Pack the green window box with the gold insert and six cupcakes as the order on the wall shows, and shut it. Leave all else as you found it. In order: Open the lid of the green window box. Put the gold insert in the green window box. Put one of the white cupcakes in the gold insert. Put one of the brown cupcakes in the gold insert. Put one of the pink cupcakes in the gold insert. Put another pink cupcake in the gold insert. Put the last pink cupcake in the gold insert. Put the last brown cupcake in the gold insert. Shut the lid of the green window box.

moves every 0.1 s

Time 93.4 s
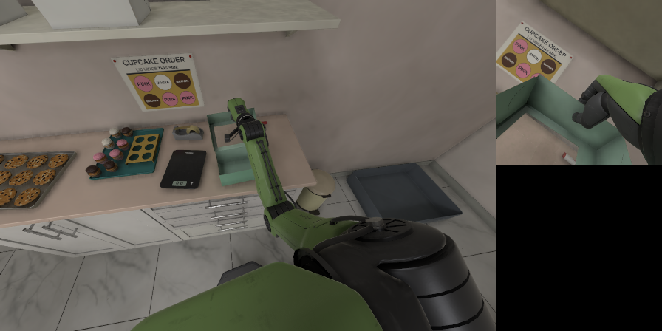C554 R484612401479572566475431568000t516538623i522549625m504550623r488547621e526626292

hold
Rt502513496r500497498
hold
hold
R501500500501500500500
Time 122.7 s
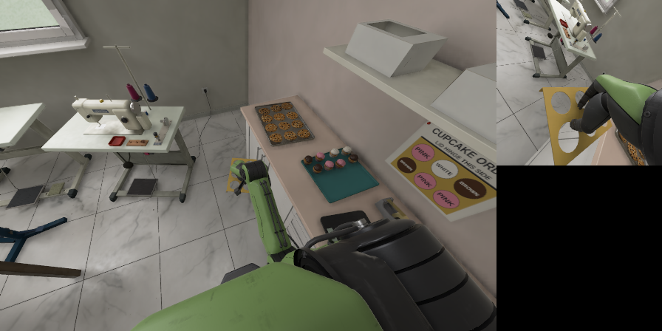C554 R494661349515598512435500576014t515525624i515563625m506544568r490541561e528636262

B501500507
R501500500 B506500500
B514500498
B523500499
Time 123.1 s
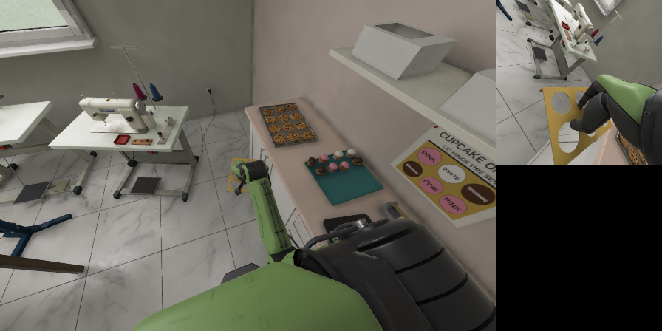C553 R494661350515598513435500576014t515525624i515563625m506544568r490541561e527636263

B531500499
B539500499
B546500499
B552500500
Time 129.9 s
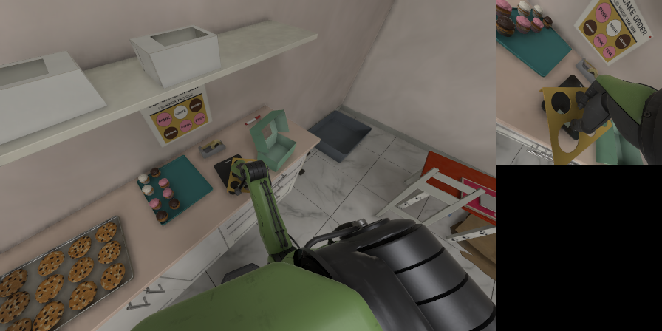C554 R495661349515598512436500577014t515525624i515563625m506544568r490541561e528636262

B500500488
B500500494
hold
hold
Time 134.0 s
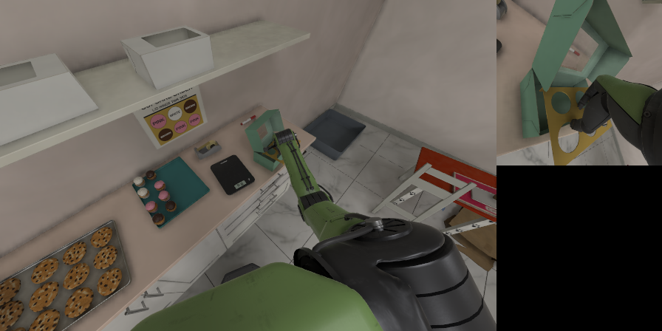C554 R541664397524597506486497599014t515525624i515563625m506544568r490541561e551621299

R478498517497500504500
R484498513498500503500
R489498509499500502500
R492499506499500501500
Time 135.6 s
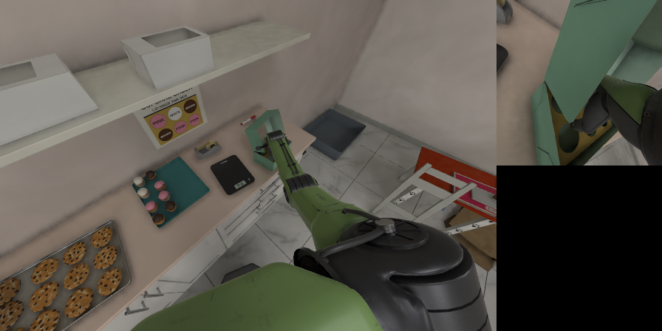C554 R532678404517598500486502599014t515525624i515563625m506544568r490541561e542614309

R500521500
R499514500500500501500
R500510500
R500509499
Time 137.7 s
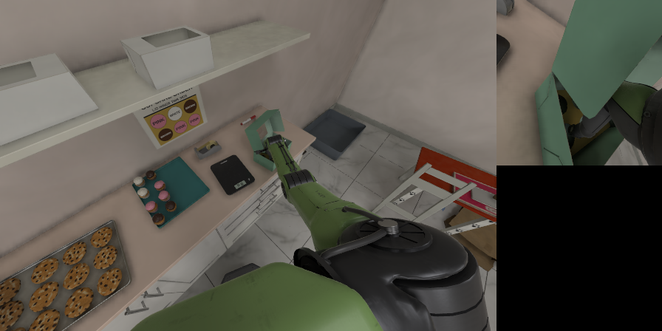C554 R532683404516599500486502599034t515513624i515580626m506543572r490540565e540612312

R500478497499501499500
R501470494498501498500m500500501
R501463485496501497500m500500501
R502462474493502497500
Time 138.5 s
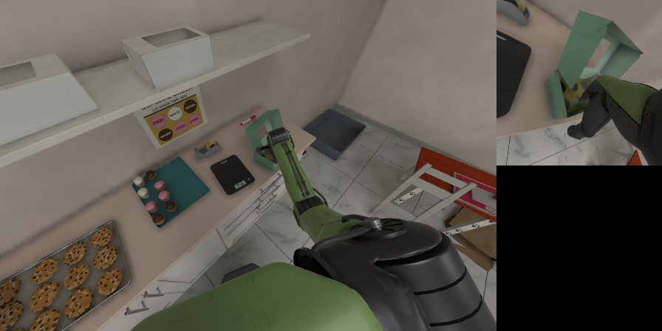C554 R535662379523597488491514598035t515512624i515581626m506544574r490540566e549624295

R504498453
R503499462498501499500
R502501473
R500501484498500500500
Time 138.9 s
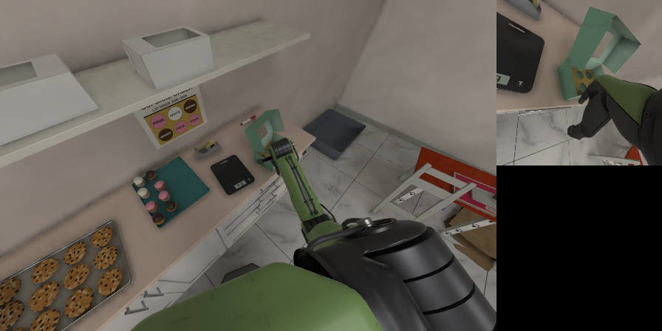C553 R536661365523596486492516598035t515512624i515581626m506544574r490540566e555630283

R500501493
hold
hold
R500500500500500500500
hold
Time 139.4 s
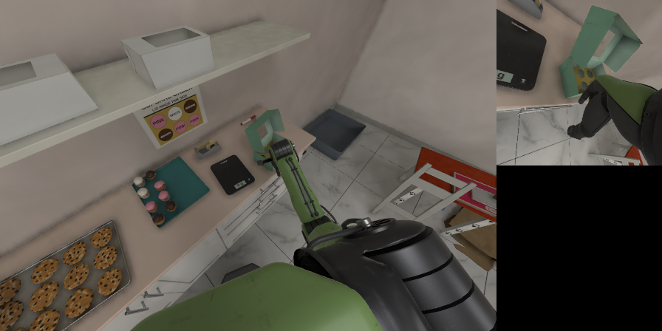C554 R536661363524596485492517598035t515512624i515581626m506544574r490540566e555630282

B500500506
B500500517
B500500531
R498500501 B500500543
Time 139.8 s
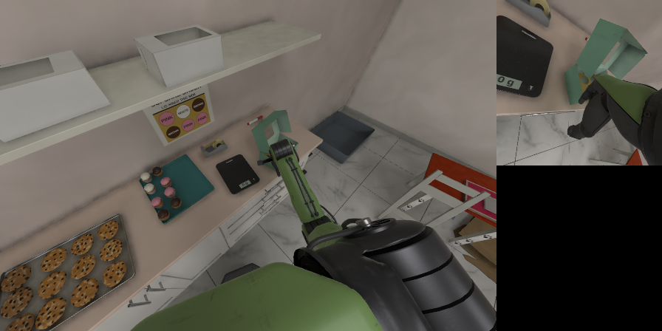C554 R536661363524596485492517598035t515512624i515581626m506544574r490540566e556630281

B500500553
R498499500 B500500561
B500500569
B500500574
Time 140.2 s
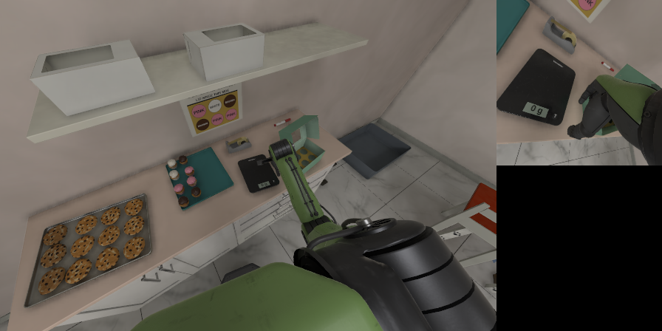C554 R536661363523596485492517598035t515512624i515581626m506544574r490540566e556630281

R499500500 B500500577
B500500577
B500500576
B500500573
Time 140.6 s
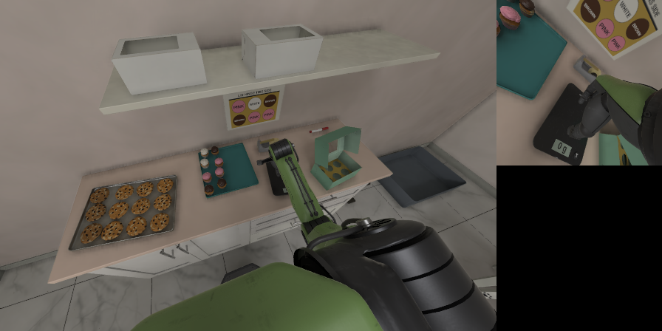C554 R536661363523596485492518598035t515512624i515581626m506544574r490540566e555630282

B500500567
B500500559
R500500500 B500500549
R501500500 B500500539
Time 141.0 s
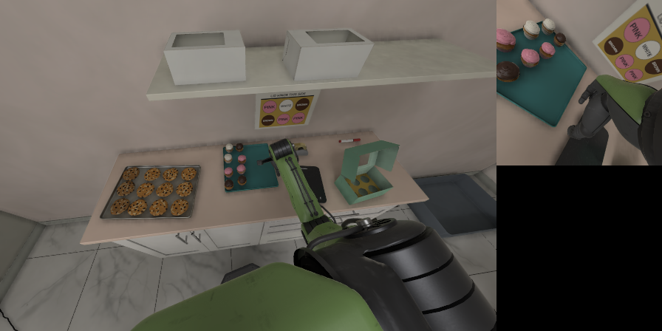C554 R536661363523596485492518598035t515512624i515581626m506544574r490540566e555630282

B500500527
B500500514
R501500499
hold
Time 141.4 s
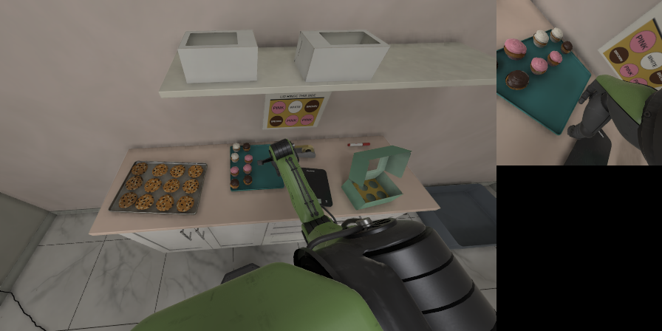C554 R536661363524596485492517598035t515512624i515581626m506544574r490540566e555630282

hold
hold
hold
R494500503501501502500
R488501507502502504500
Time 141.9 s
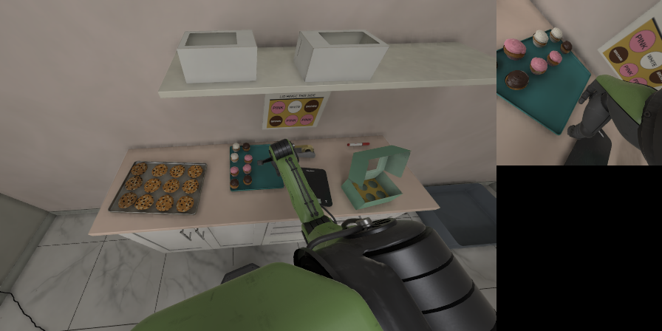C554 R535661364523596485492517598035t515512624i515581626m506544574r490540566e554630282

R480502512504503507500
R473504516506504510500
R467504520507505513500
R463505522508505514500
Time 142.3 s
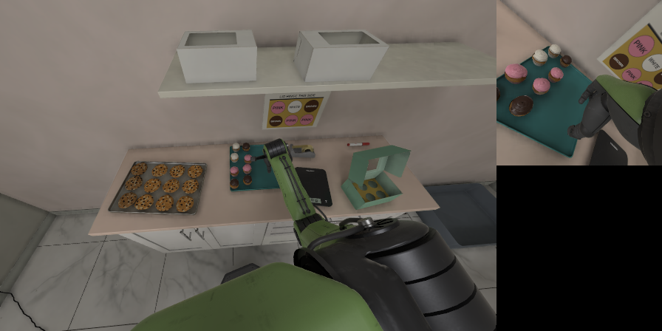C554 R524663371508599492496508600035t515512624i515581626m506544574r490540566e548630284

R462505523508505515500
R462505523508506515500
R463506522508506516500
R463506522508505516500
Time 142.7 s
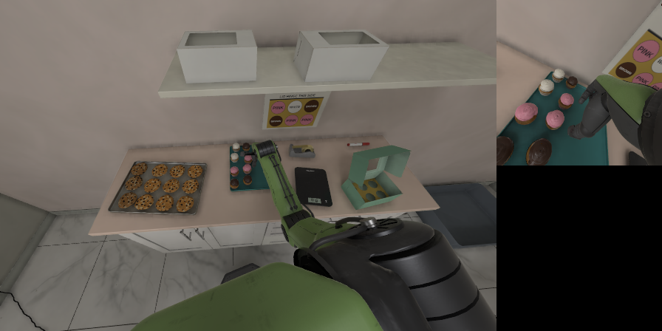C554 R507665381485599504504497600035t515512624i515581626m506544574r490540566e539630286

R463507522508505515500
R464507521508505515500
R469508518507504514500
R475507515505503511500
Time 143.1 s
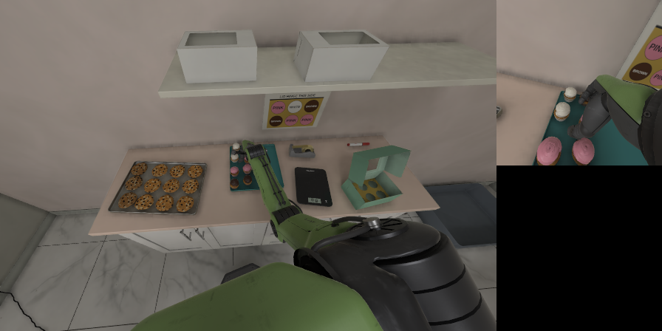C554 R493668390467593515511489599035t515512624i515581626m506544574r490540566e531628289

R483505510504502508500
R490503506503501505500
hold
hold
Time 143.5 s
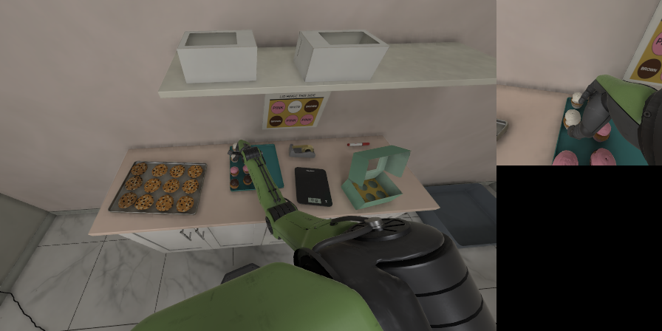C554 R485670394458589520516485598035t515512624i515581626m506544574r490540566e528627291

hold
R500500500
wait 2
R498502504499500500500
R497505508t500503500i500497500m500500499r500500499
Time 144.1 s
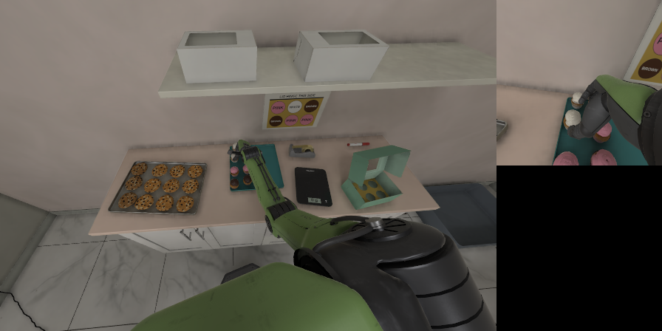C553 R485670395458589520516485598035t515512624i515581626m506544574r490540566e527626292

R496512512498500499500i500498500m499500500r500500501
R496519514497500499500t500503500i500497500m500500499r500500499
R497520511t500500499i500499500m500500501r500500501
R498520505499500499500t500501500i499500500
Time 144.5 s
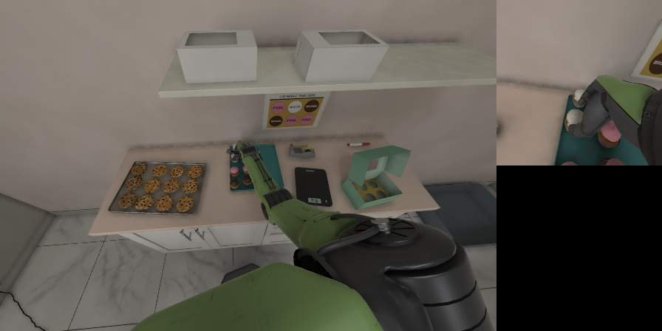C554 R484678400459590517515488598031t515515624i515578626m506544574r490540566e525621299

R500517502499500499500i500501500
R501513501
R501509500
R500508499499500500500
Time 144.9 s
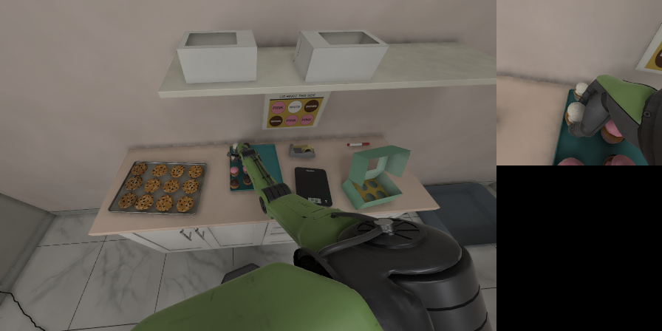C554 R484683400460590516515489598031t515515624i515579626m506544575r490540566e523618303

Rt500499500
R500501500
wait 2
Rt500505500i500495500
hold
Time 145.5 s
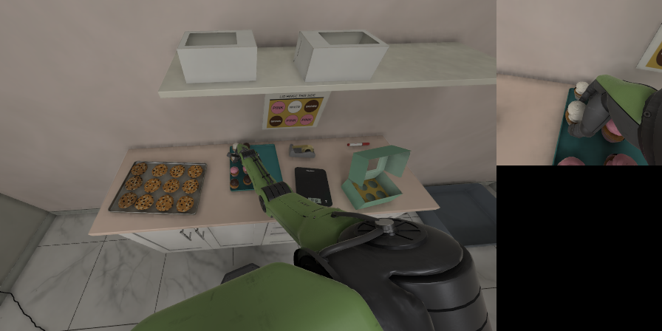C554 R483684400460590516515490598032t515515624i515579626m506544575r490540566e523617304

Rt500505500i500495500
Rt500501500i500499500
Rt500502500i500496500m500500498r500500498
Rm500500497
Rt500503499i500496499r500500497
Rt500504499i500496499m500500498
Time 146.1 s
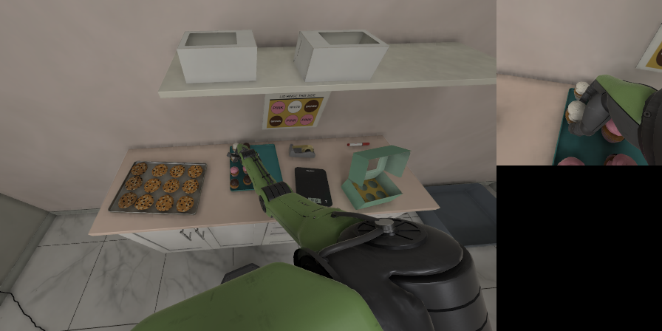C554 R484684400460590516515490598027t515518625i515575626m506544572r490540564e523617304

hold
Rm500500499r500500499
hold
R500497500
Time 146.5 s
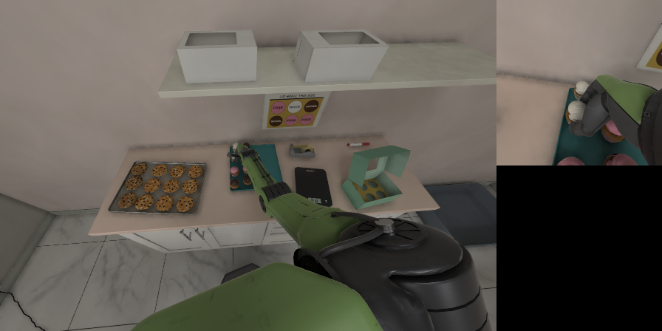C554 R484684400460590516515490598026t515518624i515574625m506544571r490540563e523617304

R500492500
R500487500501500500500
R502482498
R507478493501501500500
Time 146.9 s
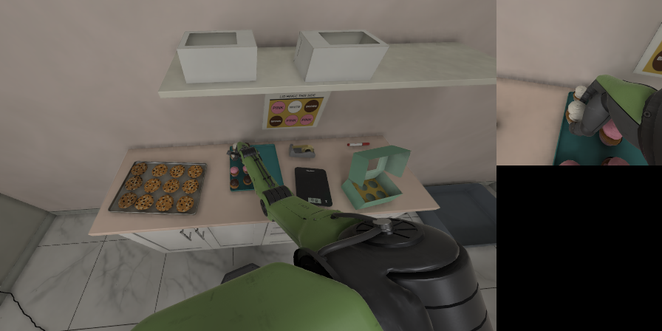C554 R484679400460590516515489598025t515519624i515574625m506544571r490540563e524620301

R515473488501502501500
R525473480501504501500
R534476473501505500500
R540482469501506500500
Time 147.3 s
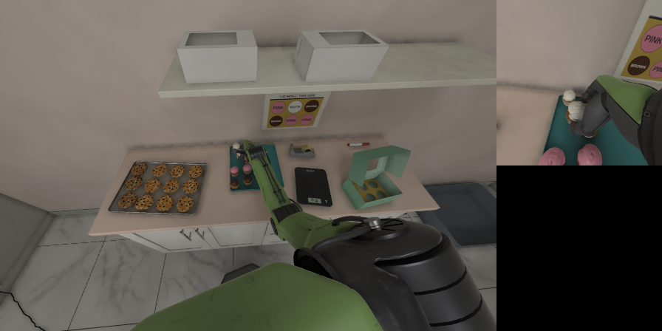C554 R492669393460590519520488597025t515519624i515574625m506544571r490540563e533629288

R542487468502506500500
R543491468502506499500
R543493468503505499500
R544495469504505499500
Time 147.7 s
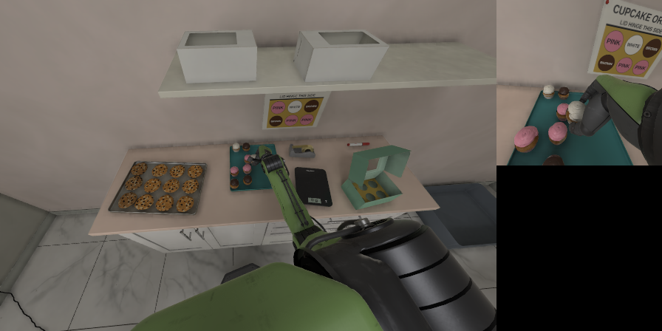C554 R511664380463589525528485595025t515519624i515574625m506544571r490540563e550634273

R545497469504504499500
R546497469505502499500
R546496470506500499500
R547496471506498499500
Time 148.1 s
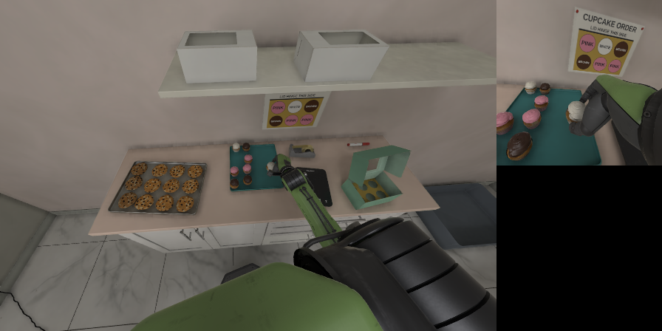C554 R533662365466587534532477592025t515519624i515574625m506544571r490540563e574630259

R549495473505494499500
R549495476503490500500
R548494481501486501500
R544494487498483500500
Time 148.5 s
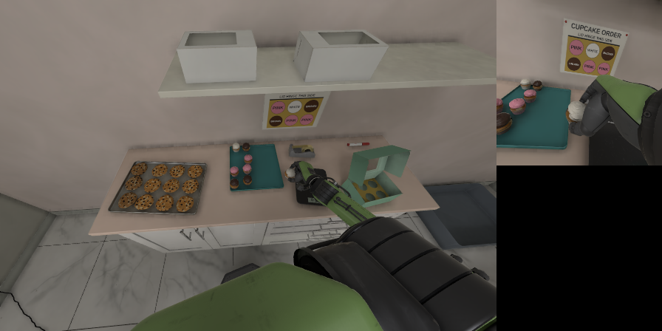C553 R551660355462586535522472593025t515519624i515573625m506544571r490540563e606606255

R538494493495482500500
R533494497494482500500
R530493498494482500500
R529492498494481500500
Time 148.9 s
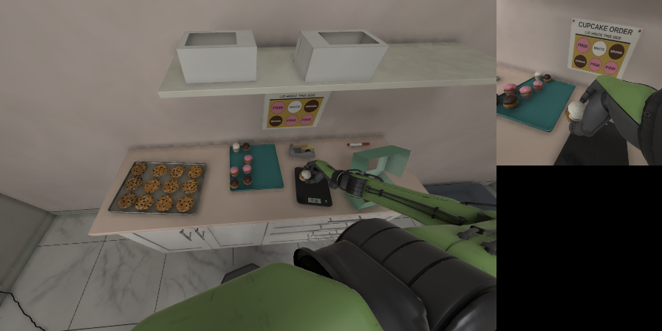C554 R568657351454588515492480598024t515519624i515573625m506544571r490540563e619578267

R529490497495481500500
R531489496496482500500
R533486494497482500500
R534483491498481501500
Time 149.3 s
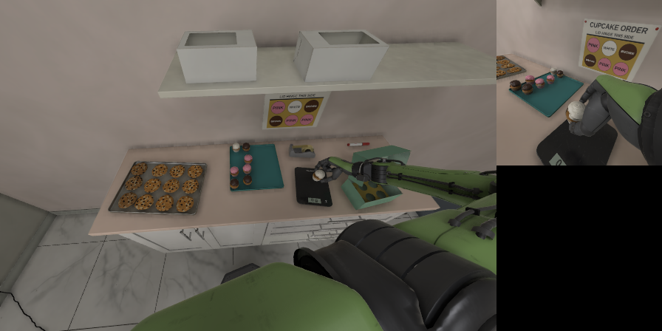C554 R582653349453588496466486593024t515519624i515573625m506544571r490540563e619565277

R536479488498481502500
R539476485498482503500
R542474483499484503500
R543474480500487504500
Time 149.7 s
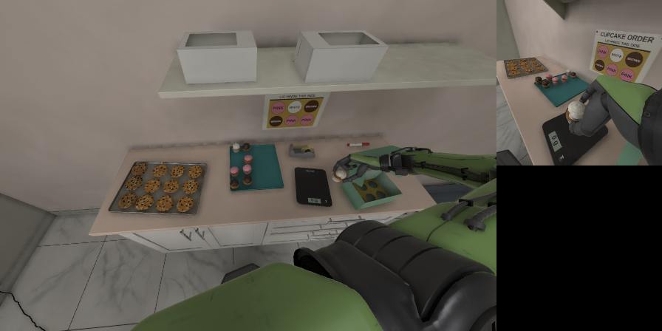C554 R599643343453586483444486582024t515519624i515573625m506544571r490540563e618560282

R544475479501492504500
R546480482501499502500
R547487488501508499500
R543495493500514497500
